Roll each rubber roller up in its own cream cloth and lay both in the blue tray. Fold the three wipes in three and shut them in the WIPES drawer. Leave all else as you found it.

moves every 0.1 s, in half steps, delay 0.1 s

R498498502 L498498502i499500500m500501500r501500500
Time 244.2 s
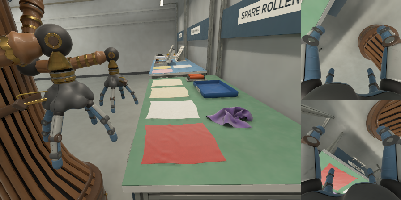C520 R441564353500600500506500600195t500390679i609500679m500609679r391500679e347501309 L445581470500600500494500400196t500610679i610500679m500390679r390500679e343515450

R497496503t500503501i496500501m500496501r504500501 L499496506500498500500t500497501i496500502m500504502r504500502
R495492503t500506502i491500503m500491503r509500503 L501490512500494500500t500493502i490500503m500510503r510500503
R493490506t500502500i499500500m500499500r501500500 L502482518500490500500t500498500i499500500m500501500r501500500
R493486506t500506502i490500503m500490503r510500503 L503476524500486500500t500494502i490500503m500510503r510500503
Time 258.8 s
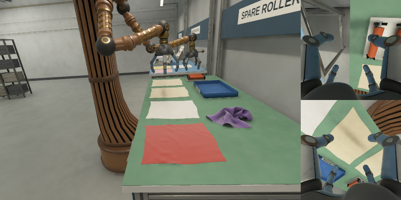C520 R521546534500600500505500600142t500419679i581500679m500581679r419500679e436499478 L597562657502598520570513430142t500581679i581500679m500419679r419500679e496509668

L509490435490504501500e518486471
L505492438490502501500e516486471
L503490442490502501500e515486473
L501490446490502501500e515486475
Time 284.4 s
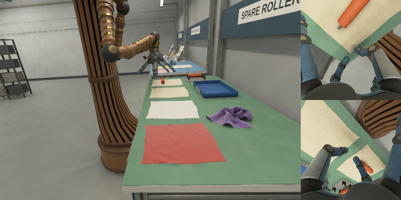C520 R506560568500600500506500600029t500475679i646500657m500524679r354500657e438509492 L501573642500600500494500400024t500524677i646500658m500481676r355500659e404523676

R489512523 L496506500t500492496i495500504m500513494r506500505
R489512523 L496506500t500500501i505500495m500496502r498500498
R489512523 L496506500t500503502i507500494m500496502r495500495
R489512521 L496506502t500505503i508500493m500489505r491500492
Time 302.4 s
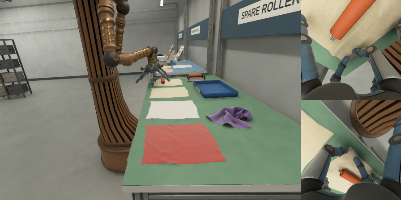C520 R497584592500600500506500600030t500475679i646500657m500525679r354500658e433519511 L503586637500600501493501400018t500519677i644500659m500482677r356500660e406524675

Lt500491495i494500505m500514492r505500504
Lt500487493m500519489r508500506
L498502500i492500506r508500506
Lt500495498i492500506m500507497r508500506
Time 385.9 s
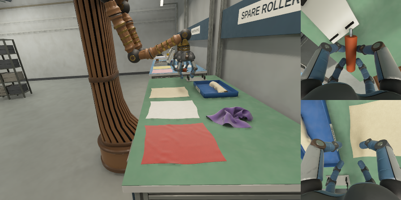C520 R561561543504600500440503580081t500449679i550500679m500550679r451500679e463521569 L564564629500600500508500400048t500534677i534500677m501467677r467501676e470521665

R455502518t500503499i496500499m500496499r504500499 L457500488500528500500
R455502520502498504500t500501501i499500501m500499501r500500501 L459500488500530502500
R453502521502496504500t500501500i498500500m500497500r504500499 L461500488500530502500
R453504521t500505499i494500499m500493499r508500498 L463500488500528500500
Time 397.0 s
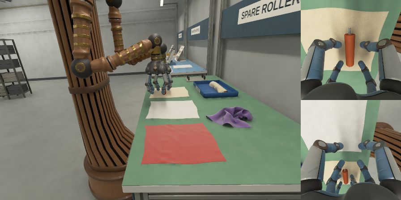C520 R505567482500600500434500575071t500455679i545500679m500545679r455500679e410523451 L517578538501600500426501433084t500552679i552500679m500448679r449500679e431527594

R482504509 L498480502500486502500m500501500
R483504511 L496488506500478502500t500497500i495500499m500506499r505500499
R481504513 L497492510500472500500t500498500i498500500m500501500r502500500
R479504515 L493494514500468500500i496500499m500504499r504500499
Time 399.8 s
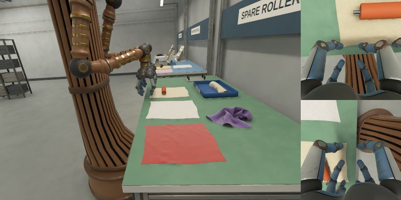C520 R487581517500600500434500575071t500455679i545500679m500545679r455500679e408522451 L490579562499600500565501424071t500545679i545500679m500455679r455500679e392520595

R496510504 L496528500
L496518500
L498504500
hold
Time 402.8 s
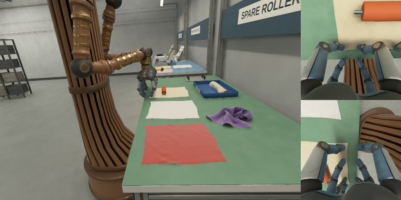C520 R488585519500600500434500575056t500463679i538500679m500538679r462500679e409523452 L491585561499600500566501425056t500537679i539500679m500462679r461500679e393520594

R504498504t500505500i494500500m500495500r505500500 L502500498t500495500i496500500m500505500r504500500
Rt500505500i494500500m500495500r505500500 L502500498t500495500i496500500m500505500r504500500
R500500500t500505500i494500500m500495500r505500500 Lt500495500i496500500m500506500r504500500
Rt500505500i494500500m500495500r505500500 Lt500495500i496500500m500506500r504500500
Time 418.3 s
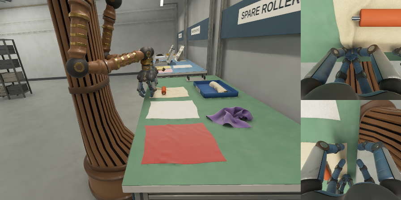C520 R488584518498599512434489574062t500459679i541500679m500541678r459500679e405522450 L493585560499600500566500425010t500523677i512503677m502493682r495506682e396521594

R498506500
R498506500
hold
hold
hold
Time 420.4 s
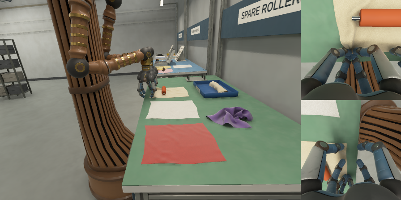C520 R488585519498599512434490574063t500458679i541500679m500541678r459500679e405522450 L493585560500600500566500425010t500523677i512503677m502493682r495506682e396521594

R499502512t500501500
R499502512
R499502510t500502500
R501502510
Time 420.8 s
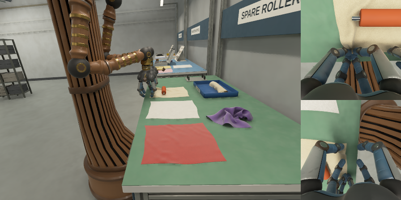C520 R488585521498599512434489574064t500458679i541500679m500541678r459500679e406522451 L493585560500600500566500425010t500523677i512503677m502493682r495506682e396521594

R501502510
R499502512t500502500
R499502512
R499500510t500501499
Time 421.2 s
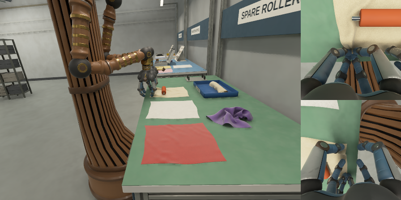C520 R488585523498599512434489574062t500459679i541500679m500541678r459500679e407523452 L493585560500600500566500425010t500523677i512503677m502493682r495506682e396521594

R499500510t500501499
hold
R498500504
hold
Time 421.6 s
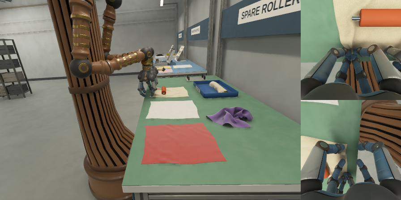C520 R488585525498599513434489574061t500460678i541500679m500541678r459500679e408523453 L493585560499600500566500425010t500523677i512503677m501493682r495506682e396521594

Rt500499500
Rt500502500i497500499m500498500r504500499
R500498502496500500500t500504501i494500500m500496501r506500500
R502498502492500500500
R502498502490500501500t500505500i495500500m500495500r505500500
R502500502490500501500t500506500i495500500m500494500r506500500
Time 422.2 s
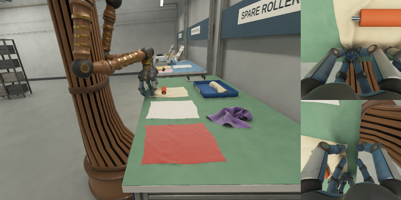C520 R489585525497600509434492574055t500463679i536500679m500538679r465500679e409523454 L493585560500600500566500425010t500523677i512503677m501493682r495506682e396521594

R502502502492500498500t500506500i495500500m500494500r506500500
R504502502492500498500t500505500i495500500m500494500r506500500
R504502502492500500500t500506500i494500500m500494500r506500500
R504502500494500500500t500506500i494500500m500494500r506500500
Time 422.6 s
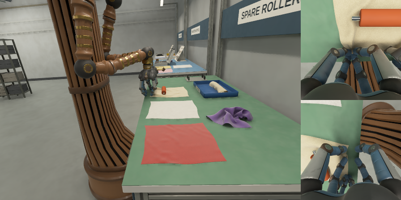C520 R490585525498600503434497575041t500470679i530500679m500531679r471500679e411524456 L493585560500600500566500425010t500523677i512503677m501493682r495506682e396521594

R502500500496500498500t500506500i494500500m500494500r506500500
R502500500t500506500i494500500m500494500r506500500
R502500500t500506499i494500499m500494499r506500499
R504500500t500506499i494500499m500494499r507500499
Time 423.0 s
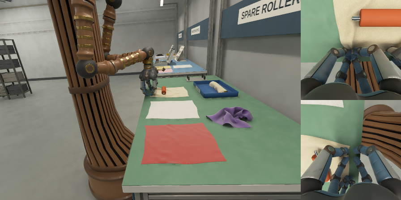C520 R490585525498600500434499575029t500477679i524500679m500525679r477500680e413525458 L493585560499600500566500425010t500523677i512503677m501493682r495506682e396521594

R504498502t500506500i494500500m500494500r506500500
R502498502m500495500r505500500
R502500500t500505500i495500500m500495500r506500500
R502500500t500506500i494500500m500494500r506500500
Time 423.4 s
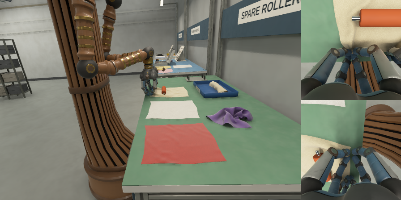C520 R492585525498600500434499575014t500484679i517500679m500518679r484500679e413525458 L494585560499600500566500425010t500523677i512503677m501493682r495506682e396521594

R502498500t500506500i494500500m500494500r506500500
R502498500t500506500i494500500m500494500r507499499
R504498502t500508499i494500499m500494499r509499500
Rt500509499i492500500m500493499r506498499
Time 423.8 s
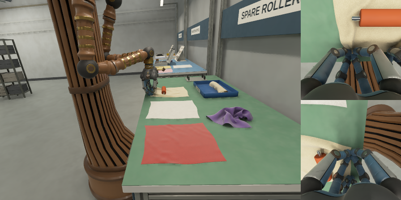C520 R492585524498600500434499575006t500488681i513500680m500513680r487502681e414525459 L493585560499600500566500425010t500523677i512503677m501493682r495506682e396521594

Rt500509499i491500500m500491500r504498497
R500502500t500505497i490500499m499490500
Rt500506496i490500497m499489498r508497497
Rt500512494i487499493m500488492r515497495
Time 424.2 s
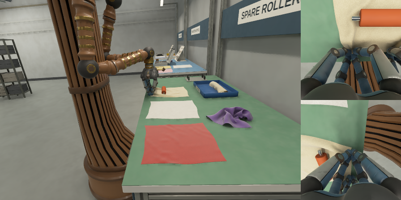C520 R493585524498600500434499575003t500489683i511500684m500511684r486503682e414525459 L493585560500600500566500425010t500523677i512503677m501493682r495506682e396521594

Rt500516493i483500490m500484488r520498492
Rt500517493i482501490m500484488r520498491
Rr520498490
Rt500519490i478500487m500480487r524498487 L498500500t500493497i488497494m499520489r520494490
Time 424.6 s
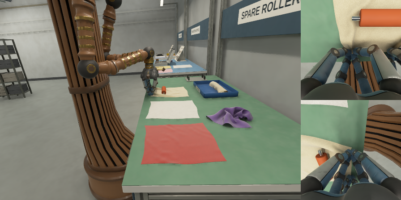C520 R493585524498600500434499575001t500490683i510500683m500510681r488503684e414525459 L493585560500600500566500425010t500523677i512503677m501493682r495506682e396521594

R498502502500500498500t500522488i472500484m500475484r529497483 Lt500490495i484497490m499525485r524494486
R498500502t500523488r530497483 L498498500500498498500i483498490m499526485r525494486
R498498502500500498500 Lt500490495
L498496502
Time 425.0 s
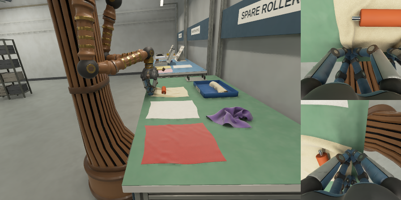C520 R493585524499600500434499575000t500490683i510500683m500510681r488503684e414525459 L493585560500600500567500425009t500522677i512503678m502493682r496506681e395521594

R496498500
Ri472500484m500475485r530497483
R498498500 L498498500
hold
hold
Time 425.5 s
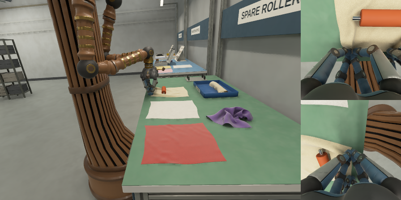C520 R493584525500600500434500575000t500490683i510500683m500510681r488503684e414525459 L493585560500600500567500426009t500522677i512503677m502493682r496506681e395521594

hold
R500494500 L502496500
R502490500 L504492500500502500500
R504486500 L506488500
R506484502 L506488500
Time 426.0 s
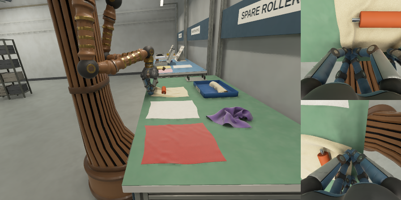C520 R493583524500600500434500575000t500490683i510500683m500510681r488503684e414525459 L494584560500600500566500425009t500522677i512503677m502493682r496506681e396521594

R508482502 L508486500
R508482500 L510486499
R508484500 L510486499
R510484499 L510484499
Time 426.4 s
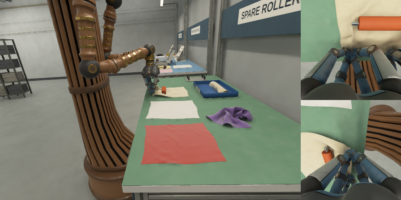C520 R496579524500600500434500575000t500490683i510500683m500510681r488503684e415525461 L497581560500600500566500425009t500522677i512503677m502493682r496506681e398522593

R510484499 L512484499
R510484499 L510486499
R512486499 L510488499
R512486499 L510488499
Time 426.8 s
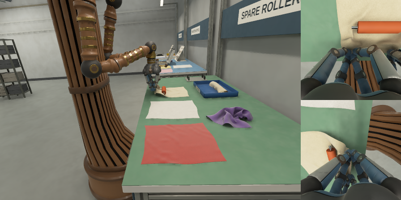C520 R498576524500600500434500575000t500490683i510500683m500510681r488503684e417526463 L499578559500600500566500425009t500522677i512503677m502493682r496506681e401523593

R510488499 L508490500
R508492500 L506492500
hold
hold
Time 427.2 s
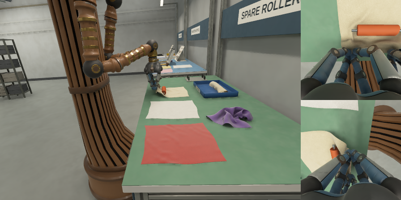C520 R501574524500600500434500575000t500490683i510500683m500510681r488503684e418526465 L501576559500600500566500425009t500522677i512503677m502493682r496506681e404524593

R498498500
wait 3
R502496500 L502496502
R506494500 L506494502
R508492500 L510492499
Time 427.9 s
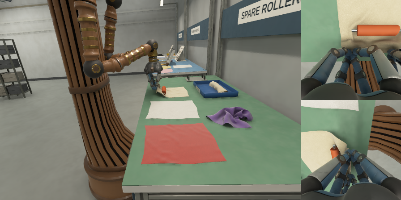C520 R501574524500600500434500575000t500490683i510500683m500510681r488503684e419526465 L501575559500600500566500425009t500522677i512503677m502493682r496506681e405524593

R510490499 L512490499
R514488499 L514488499
R518488499 L514488499
R520490499 L518490499
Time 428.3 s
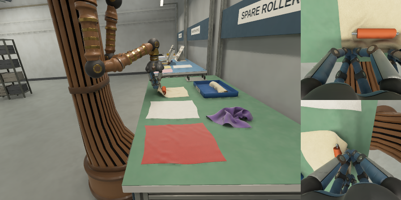C520 R504572524500600500434500575000t500490683i510500683m500510681r488503684e421527467 L504573559500600500566500425009t500522677i512503677m502493682r496506681e408525593

R520492499 L520492499
R520494499498500498500 L522494499
R520496499 L522496499
R522498499 L522498499
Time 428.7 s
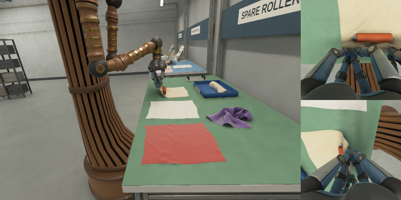C520 R509570524500600500434500575000t500490683i510500683m500510681r488503684e424527470 L509572559500600500566500425009t500522677i512503677m502493682r496506681e414526593

R524498499 L522500499498500500500
R522500499 L522500499
R522500499 L522500499500500500500
R524500499 L524502499
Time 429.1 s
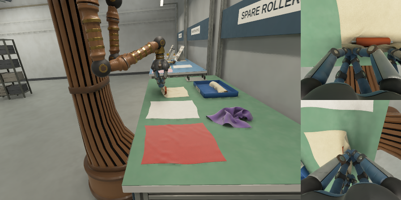C520 R514570523500600499434500575000t500490683i510500683m500510681r488503684e427527474 L514572559500600499566500425009t500522677i512503677m502493682r496506681e419526593

R522502499 L522502499
R522504499 L522502499
R522504497 L522504499
R522504497 L522506499
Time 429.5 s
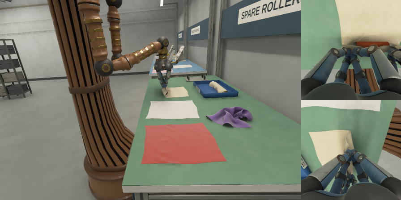C520 R519571523500600499434500575000t500490683i510500683m500510681r488503684e430527477 L520573558500600500566500425009t500522677i512503677m502493682r496506681e425527593

R522504499 L522506499
R522508499 L520506497
R520508499 L520508499
R520508499 L520508499
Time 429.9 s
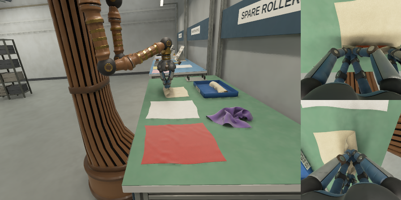C520 R525572523500600499434501575000t500490683i510500683m500510681r488503684e433527480 L525574558499600500566500425009t500522677i512503677m502493682r496506681e430527593

R520508499 L520508499
R520508499 L518510497
R518510497 L518508499
R514508497 L514508499
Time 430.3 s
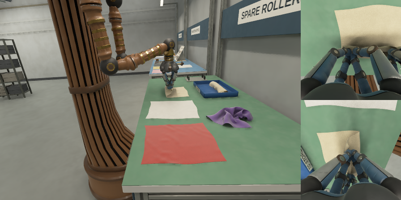C520 R529575523500600499434500575000t500490683i510500683m500510681r488503684e436527482 L530577558500600500566500425009t500522677i512503677m502493682r496506681e434527593

R512506499 L512506499
R508504500 L508506500
R506504500 L506504500
hold
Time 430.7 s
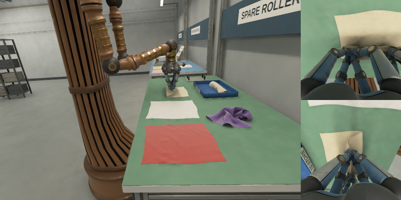C520 R533576522500600499434501575000t500490683i510500683m500510681r488503684e438526484 L533579558499600500566500425009t500522677i512503677m502493682r496506681e437527594

hold
hold
hold
hold
hold
